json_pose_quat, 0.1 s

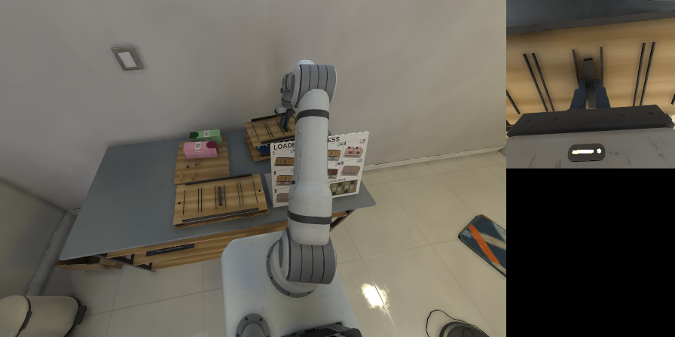R 709 -161 142, 0 0 -100, 10 -99 0, 13. Base. Head -10 53. Camera -3 137 755, 59 -11 -80, -18 -98 0
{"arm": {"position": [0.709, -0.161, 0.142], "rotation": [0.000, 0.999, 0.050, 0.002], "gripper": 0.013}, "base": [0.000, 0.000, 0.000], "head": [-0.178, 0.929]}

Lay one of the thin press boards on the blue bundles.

{"arm": {"position": [0.710, -0.161, 0.138], "gripper": 0.000}}
